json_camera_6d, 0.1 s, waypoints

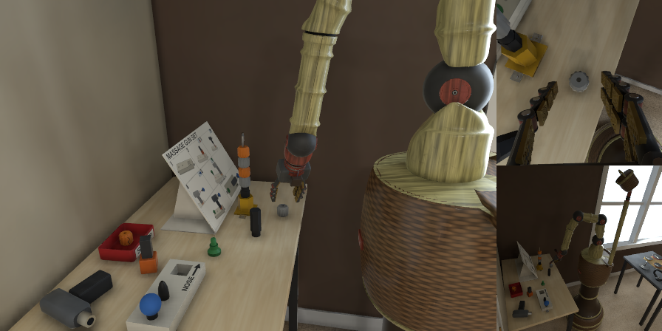R 123 99 1206, -7 59 81, 98 -10 16, 66. Base. Camera 1370, -4 -94 -35
{"arm": {"position": [0.123, 0.099, 1.206], "rotation": [-0.175, -0.805, 0.567, 0.982, -0.101, 0.160], "gripper": 0.066}, "base": [0.000, 0.000, 0.000]}

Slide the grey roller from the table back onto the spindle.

{"arm": {"position": [0.124, 0.114, 1.223], "rotation": [-0.182, -0.805, 0.565, 0.980, -0.104, 0.167], "gripper": 0.066}, "base": [0.001, 0.000, 0.000]}
